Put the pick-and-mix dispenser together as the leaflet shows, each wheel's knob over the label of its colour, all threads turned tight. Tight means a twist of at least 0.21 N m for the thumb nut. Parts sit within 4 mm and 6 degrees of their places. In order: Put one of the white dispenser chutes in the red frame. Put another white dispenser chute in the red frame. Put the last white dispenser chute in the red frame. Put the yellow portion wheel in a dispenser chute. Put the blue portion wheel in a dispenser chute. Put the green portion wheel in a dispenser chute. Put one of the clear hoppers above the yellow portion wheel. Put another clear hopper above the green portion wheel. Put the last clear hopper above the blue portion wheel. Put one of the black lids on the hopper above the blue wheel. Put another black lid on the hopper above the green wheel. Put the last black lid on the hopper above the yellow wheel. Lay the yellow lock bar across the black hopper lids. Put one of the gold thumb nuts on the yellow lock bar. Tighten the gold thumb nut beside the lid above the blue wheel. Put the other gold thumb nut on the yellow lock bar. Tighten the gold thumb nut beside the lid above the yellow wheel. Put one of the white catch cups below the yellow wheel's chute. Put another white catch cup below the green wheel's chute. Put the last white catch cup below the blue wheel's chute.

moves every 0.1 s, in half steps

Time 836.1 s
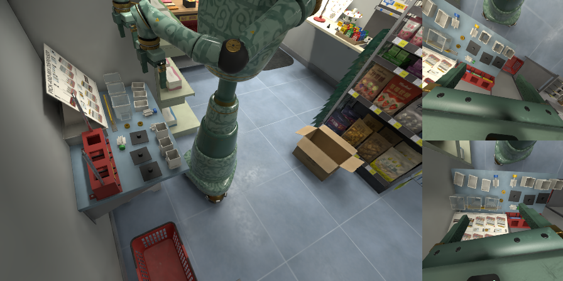C550 R423620488500600500566500425110e430558560 L461622421500600500567500426110e524573388

hold
L511498495
L524498485500498500500
R503498500 L547498471500494500500
L569498459500492500500
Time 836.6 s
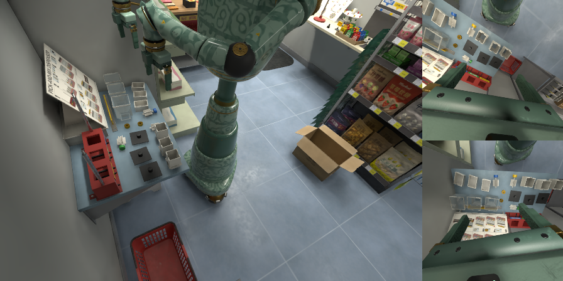C550 R423620488500600500567500425110e430558560 L468621417500600500569500428110e529573383

L584498449500490500500
L590498446501490499500e583502442
L591496445501490499500e588502448
L593496443500490497500e594496451
L593496443500490497500e597490456
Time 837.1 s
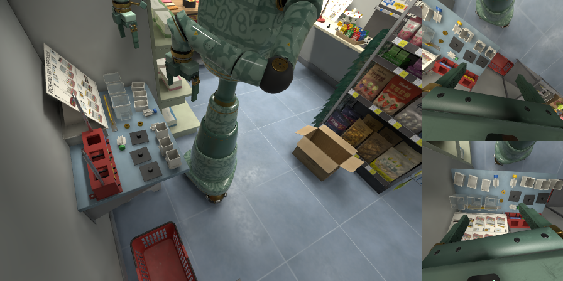C550 R423620488500600500566500425110e430558560 L491620403500600500575500434110e551573368

L593496443501488499500e601490463
L593496443501488499500
L594498445500490497500
L593498443499490499500
L593496443500490500500
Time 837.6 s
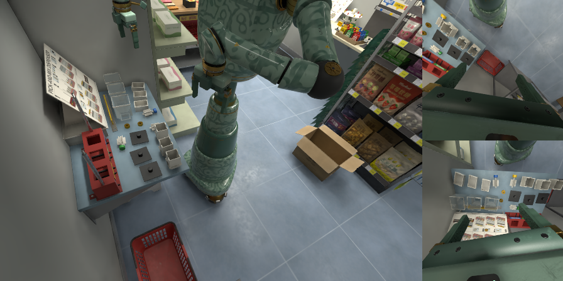C550 R423620488500600500566500425110e430558560 L515620388499600500581500442110e579569361

L591496445500490500500
L591496445501490499500
L590496443501488499500
L589496445499488499500
L583498450499490499500
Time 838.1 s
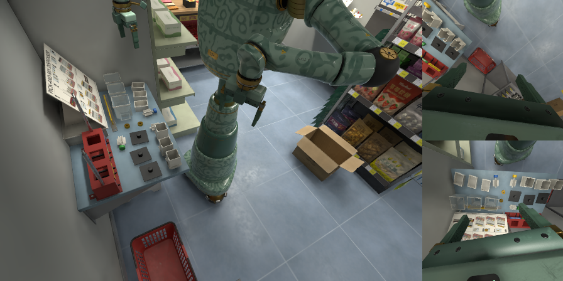C550 R423620488500600500566500425110e430558560 L538619374499600500587500450110e608559364

L567498460500492500500
L549498470
L531498481500496500500
L517498489
hold
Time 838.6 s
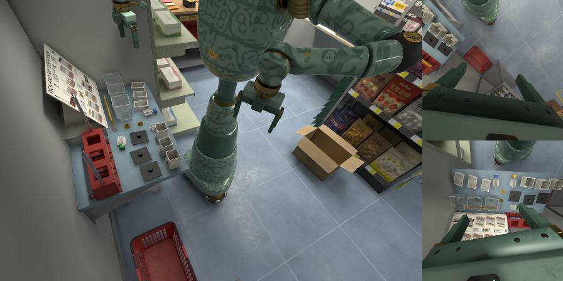C550 R423620488500600500566500425110e430558560 L548618367499600500588501453110e620551368

hold
hold
B502503501
B506511502
B512521504
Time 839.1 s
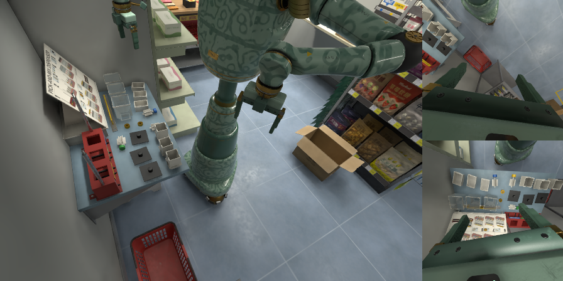C550 R423620485500600499567499426110e430558557 L549618366500600499589500454110e621551367

B518531507
L503504489501500499500 B523540509
B526547510
B528549511
B529550511
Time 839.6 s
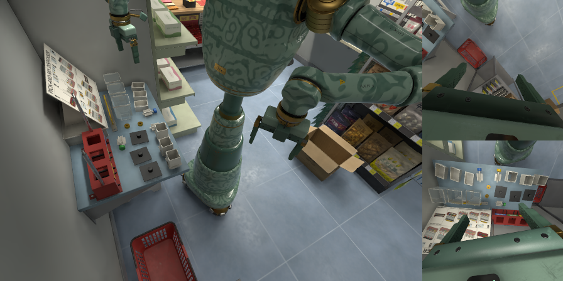C550 R429620454500600500569500428110e433558530 L559618339500600500590500457110e629552345

B527547511
B525544510
B520536508
B515526506
B509516504
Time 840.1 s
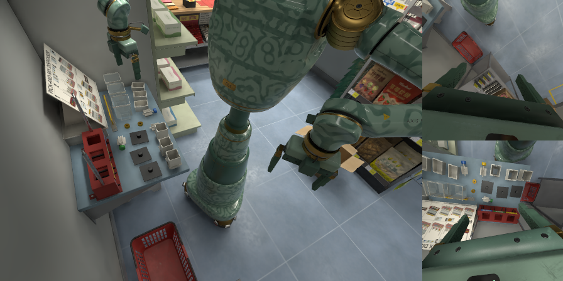C550 R435620429500600500571500430110e437558503 L569619318500600500591500459110e639551325

hold
hold
hold
R500500500
hold
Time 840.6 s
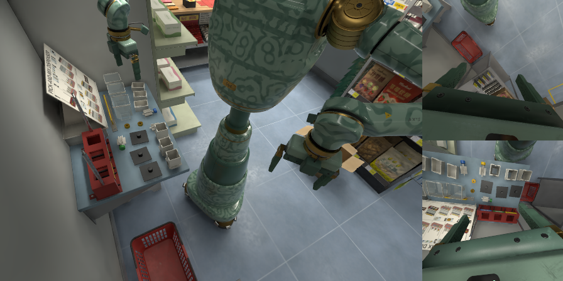C550 R435620429500600500572500430110e437558502 L569618318500600500591500460110e640552324

hold
hold
hold
hold
R507502502500502497500
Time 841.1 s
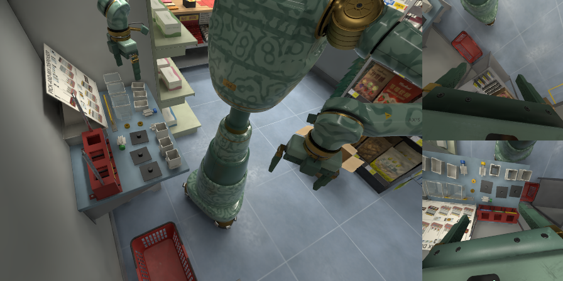C550 R435620430500600500571500430110e437558502 L569618318500600500591500460110e640552324

R517504506500506492500
R530508513500510483500
R542512520502516476500
R555512525502522467500
R567508526502528462500
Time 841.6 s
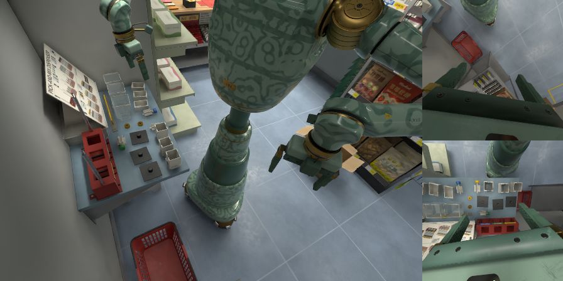C550 R446623434520598499560487421110e439558505 L569618318500600500591500460110e640552324

R576504527505534456500
R582496527508542451500e514486531
R584486524509548446500e515482533
R585474518511554442500e516476534
R579464513515560438500e521478539
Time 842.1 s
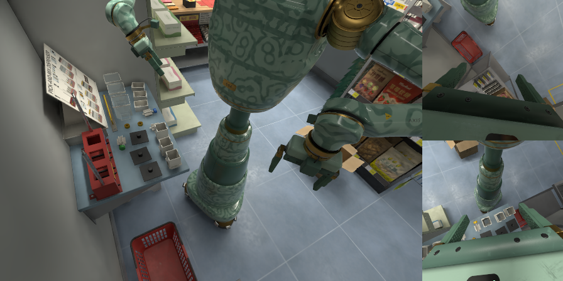C550 R467620439560579488513476404110e443555513 L569618318500600500591500460110e640552324

R571454504521566435500
R557448495524570435500
R540446486528572437500
R520446481532574435500
R502450476535574435500
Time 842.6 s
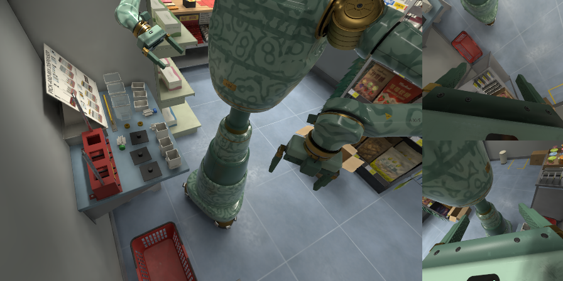C550 R478607437578544456447512416110e448548522 L569618318500600500591500460110e640551324

R485456476535572438500
R472464477536570440500
R461474480538566444500e514460512
R455486485535562450500e510460507
R452494491533558454500e510460507
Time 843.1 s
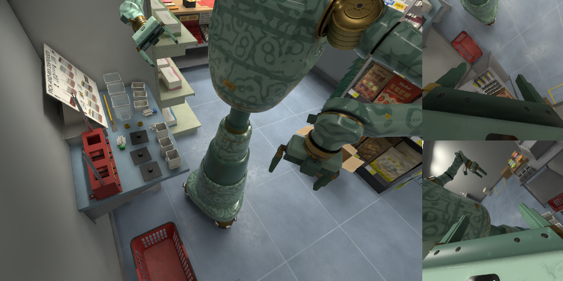C550 R469600432559528425430565470110e451538525 L569618318500600500591500460110e640552324

R453498495529550458500e508468506
R458504499525542465500e506472503
R462506501522536471500e504476501
R472506502517528478500e504480501
R480506503510520485500e501490499
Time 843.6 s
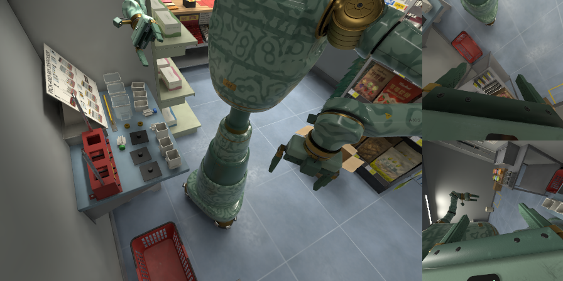C550 R459601432540530414448585506110e453531526 L569618318500600500591500460110e640551324

R489504503506512492500
hold
hold
hold
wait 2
R500500500501502499500
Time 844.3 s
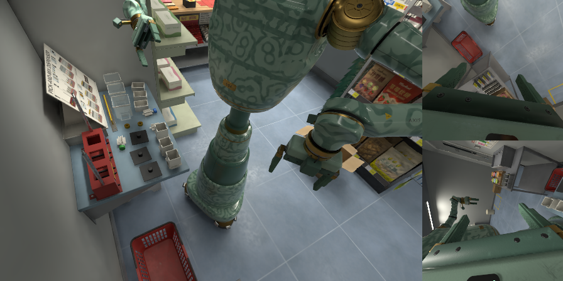C550 R458601432538531413450586509110e453531526 L569618318500600500591500460110e640552324

R499504499503504497500
R500510497507506493500
R499516496510508487500
R499520496513512485500e500514503
R496526496516516482500e500518503
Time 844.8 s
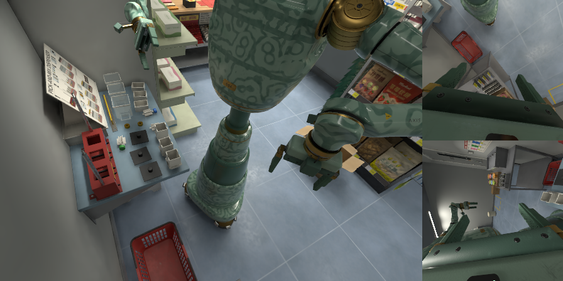C550 R458605431534535413460589520110e453532526 L569618318500600500591500460110e640552324

R497530494520520478500e500518503
R497536494524524473500e499518501
R496540493524526471500e496522499
R496544493526530466500e496526499
R494548494529536464500e496524499
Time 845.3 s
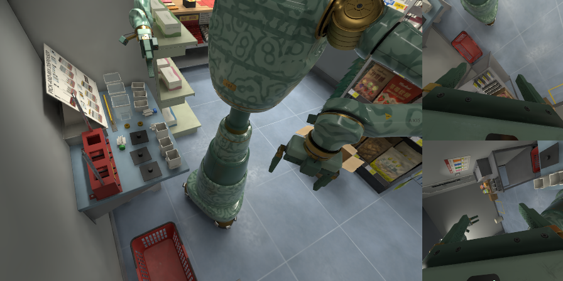C550 R456616429524546414493589545110e452538526 L569618318500600500591500460110e640552324

R496548493530538462500e494528497
R496552496532542461500
R496552496530546459500
R499554499532552458500
R499554499530554457500
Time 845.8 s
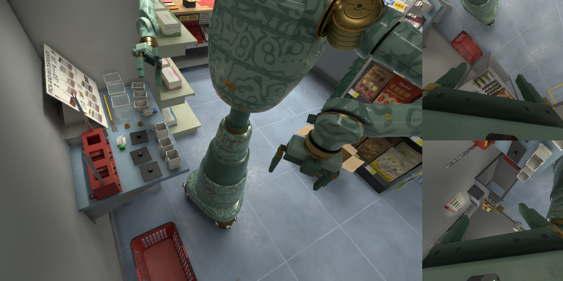C550 R455630428510562422546566559110e450546524 L569618318500600500591500460110e640552324

R500552500529556458500
R500550503527560462500
R499544504526562464500
R500542506525566465500e486528480
R500538508522566468500e483524474
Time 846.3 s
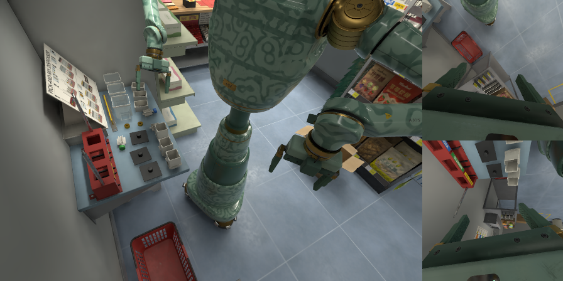C550 R455642429494577437590532531110e448554520 L569618318500600500591500460110e640552324

R494532508519566473500e485524473
R497532511516568476500e486528474
R496524513513566482500e486526469
R493518513510566485500e486522472
R491510511506562489500e486518472
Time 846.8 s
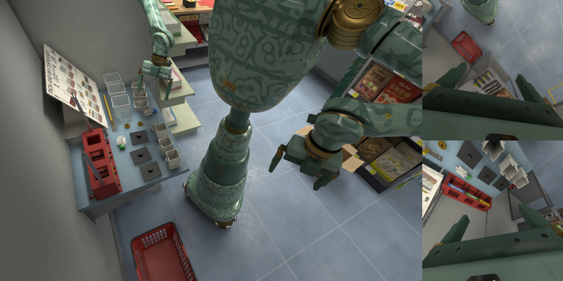C550 R454649432477586455596513475110e444561513 L569618318500600500591500460110e640551324

R490506510502560493500e486518469
R489500508500558497500e486516472
R486498508497554500500e488514470
R486494508493550501500e488510470
R486490505490546504500e488508470
